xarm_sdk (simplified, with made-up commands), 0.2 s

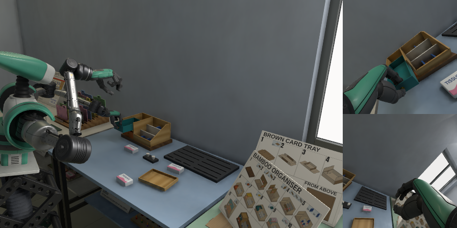R 399 -268 1255, 50 0 -87, 87 1 50, 18, tips 15 30 124, 24 63 125, 7 63 125, -10 41 66, -21 39 59. L 596 228 875, 25 5 -97, -94 -23 -26, 3, tips 15 -36 124, 23 -53 126, 6 -54 125, -10 -43 56, -22 -42 51. Base. Camera -57 -1499 1605, 49 81 -33, 86 -51 1
right.set_servo_cartesian([399.5, -267.6, 1254.9, 150.0, 0.2, 90.3])
right.set_gripper_position(161)
right.move_thumb(15.0, 30.2, 124.3)
right.move_index(23.5, 63.5, 125.0)
right.move_middle(6.7, 63.3, 125.4)
right.move_ring(-9.8, 40.5, 65.7)
right.move_little(-21.4, 38.7, 59.3)
left.set_servo_cartesian([595.9, 228.4, 875.3, -165.2, -1.0, -76.2])
left.set_gripper_position(25)
left.move_thumb(15.2, -35.7, 124.4)
left.move_index(22.9, -53.2, 125.6)
left.move_middle(5.9, -53.9, 125.0)
left.move_ring(-10.0, -43.1, 55.6)
left.move_little(-22.0, -42.4, 50.8)
base.move(0.0, 0.0, 0.0)

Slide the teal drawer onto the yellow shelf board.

right.set_servo_cartesian([399.5, -267.8, 1254.8, 150.0, 0.2, 90.3])
right.set_gripper_position(163)
right.move_thumb(15.3, 30.9, 124.4)
right.move_middle(6.7, 62.7, 125.4)
right.move_ring(-9.8, 40.6, 65.5)
right.move_little(-21.2, 38.6, 59.3)
left.set_servo_cartesian([630.5, 237.2, 874.8, -164.3, -0.9, -76.6])
left.set_gripper_position(0)
left.move_thumb(17.9, -51.8, 119.2)
left.move_index(20.5, -40.9, 120.5)
left.move_middle(5.1, -46.2, 121.3)
left.move_ring(-10.1, -43.4, 55.5)
left.move_little(-21.6, -42.4, 50.7)
base.move(0.1, 0.0, 0.0)
